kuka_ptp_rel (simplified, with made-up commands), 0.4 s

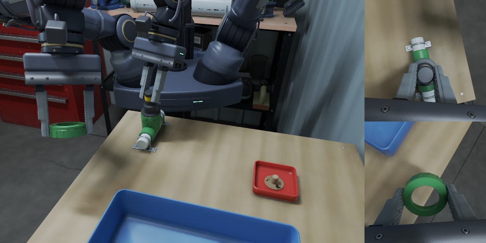R joints 36 52 81 79 -84 83 -160, 612 -236 151, 44 -3 -90, 26 -95 16, 56. L joints -21 37 32 97 -49 50 -142, 443 -100 114, 34 -25 -91, -60 -80 0, 22. Torso joints 440. Camera 1014 -87 433, -82 9 -57, 10 99 2

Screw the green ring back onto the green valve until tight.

R: PTP_REL {A1 -0.03, A2 0.02, A3 -0.01, A4 -0.05, A5 0.00, A6 0.01, A7 -0.03}
R: GRIP(46.7)
L: PTP_REL {A1 0.00, A2 -0.14, A3 -0.16, A4 0.63, A5 -0.48, A6 -0.83, A7 0.56}
L: GRIP(45.8)
